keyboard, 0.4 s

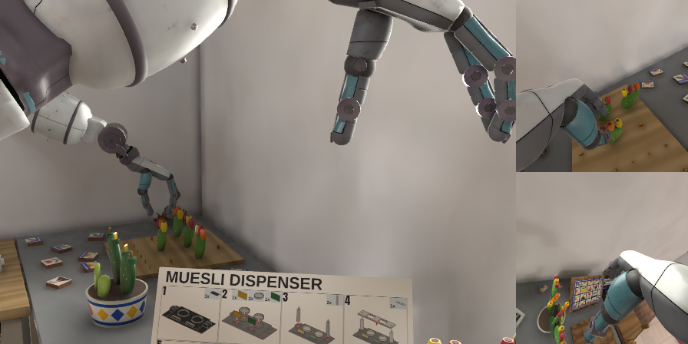R 153 69 551, 10 99 -3, 95 -10 -28, 119, tips 21 -14 152, 30 130 154, 6 130 155. L -295 475 1687, 8 98 -16, -91 1 -40, 34, tips 21 -31 153, 34 -85 155, 9 -85 154. Camera 629, 0 21 98, 100 -1 0

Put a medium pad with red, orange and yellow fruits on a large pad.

L> a2 f5 w14
